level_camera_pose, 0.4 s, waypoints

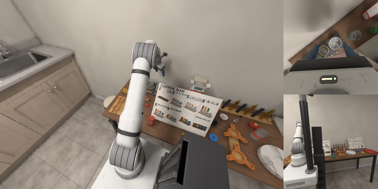R 169 543 781, 32 93 17, 57 -5 -82, 82. Base. Head -66 47. Camera 757, 0 73 68, 100 0 0
R542636445532593517557495418082 B500500500 E500500

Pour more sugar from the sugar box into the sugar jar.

R560636438537593508530496405082
